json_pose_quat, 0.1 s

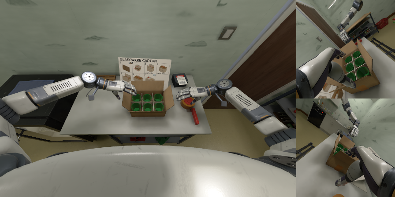R 460 -248 182, 0 42 -91, 2 91 42, 96, tips 15 -11 123, 22 105 124, 4 105 125, -13 106 121, -28 104 103. L 473 137 225, 2 -38 -92, -6 92 -38, 96, tips 15 12 123, 21 -105 125, 4 -106 126, -13 -107 122, -28 -104 102. Base. Head 0 57. Camera 119 1 747, 54 0 -84, 0 -100 0
{"right": {"position": [0.460, -0.248, 0.182], "rotation": [0.002, -0.011, -0.977, -0.214], "gripper": 0.096, "thumb": [0.015, -0.011, 0.123], "index": [0.022, 0.105, 0.124], "middle": [0.004, 0.105, 0.125], "ring": [-0.013, 0.106, 0.121], "little": [-0.028, 0.104, 0.103]}, "left": {"position": [0.473, 0.137, 0.225], "rotation": [0.007, -0.030, 0.981, -0.194], "gripper": 0.096, "thumb": [0.015, 0.012, 0.123], "index": [0.021, -0.105, 0.125], "middle": [0.004, -0.106, 0.126], "ring": [-0.013, -0.107, 0.122], "little": [-0.028, -0.104, 0.102]}, "base": [0.000, 0.000, 0.000], "head": [0.000, 1.000]}

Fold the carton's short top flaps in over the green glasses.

{"right": {"position": [0.460, -0.235, 0.148], "rotation": [-0.001, -0.008, -0.977, -0.215], "thumb": [0.016, -0.013, 0.123], "index": [0.022, 0.106, 0.124], "middle": [0.004, 0.106, 0.125], "ring": [-0.013, 0.107, 0.121], "little": [-0.028, 0.105, 0.102]}, "left": {"position": [0.473, 0.129, 0.191], "rotation": [0.006, -0.023, 0.981, -0.191], "index": [0.021, -0.106, 0.124], "ring": [-0.013, -0.106, 0.122]}, "head": [0.001, 1.000]}
